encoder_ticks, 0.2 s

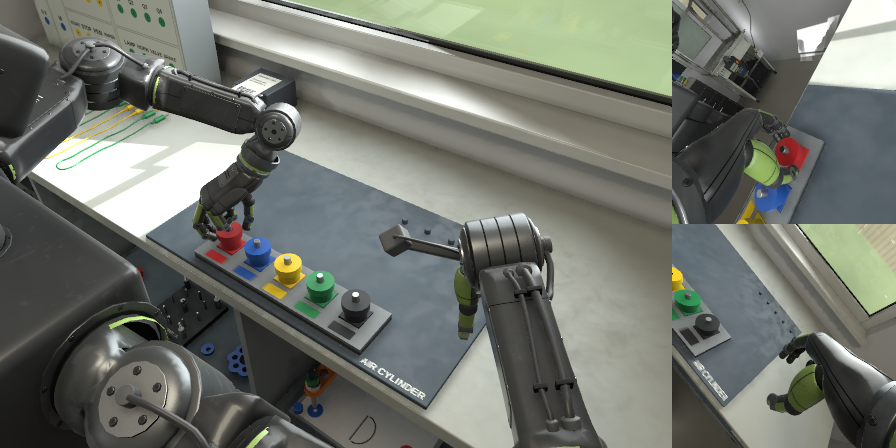R joints 112 86 -102 125 85 -63 20, 410 -322 158, -1 0 -100, 94 35 -1, 58, tips 15 10 124, 24 83 125, 6 83 125, -10 40 66, -21 40 59. L joints 98 20 -109 86 116 -107 -151, 410 137 63, 0 1 -100, 82 -57 -1, 45, tips 14 -17 124, 24 -77 126, 6 -77 126, -10 -41 56, -22 -42 51. Torso joints 396. Base. Camera -62 -485 709, 59 48 -65, 61 -79 -2
3325,3031,886,3465,3014,1330,2279,58,15,10,124,24,83,125,6,83,125,-10,40,66,-21,40,59,3158,2275,803,3027,3370,834,330,45,14,-17,124,24,-77,126,6,-77,126,-10,-41,56,-22,-42,51,396,0,0,2048

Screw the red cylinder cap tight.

3323,3033,884,3467,3011,1333,2280,58,15,10,124,23,84,125,6,83,125,-10,40,66,-21,40,59,3154,2293,808,3003,3420,853,418,60,15,-10,124,24,-84,126,6,-86,125,-10,-42,61,-22,-40,56,397,0,0,2048
